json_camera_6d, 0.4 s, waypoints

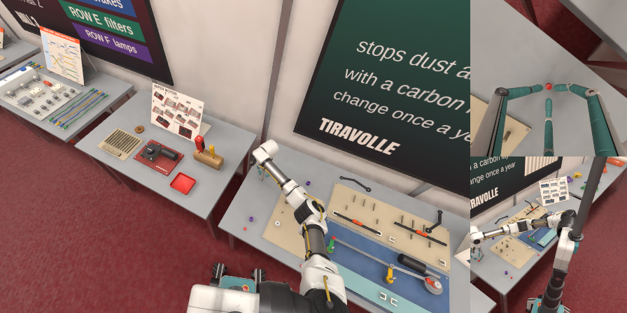R 173 122 1293, 1 55 84, 38 -77 51, 28, tips 0 -21 200, 18 10 199, -18 11 200. Base. Camera 1179, 0 -55 -83
{"arm": {"position": [0.173, 0.122, 1.293], "rotation": [-0.925, -0.314, 0.214, 0.379, -0.774, 0.507], "gripper": 0.028, "thumb": [0.000, -0.021, 0.200], "index": [0.018, 0.010, 0.199], "middle": [-0.018, 0.011, 0.200]}, "base": [0.000, 0.000, 0.000]}

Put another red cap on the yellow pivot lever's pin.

{"arm": {"position": [0.170, 0.139, 1.319], "rotation": [-0.925, -0.312, 0.216, 0.380, -0.769, 0.514], "gripper": 0.028, "thumb": [0.000, -0.021, 0.200], "index": [0.018, 0.010, 0.199], "middle": [-0.018, 0.011, 0.200]}, "base": [0.000, 0.000, 0.000]}
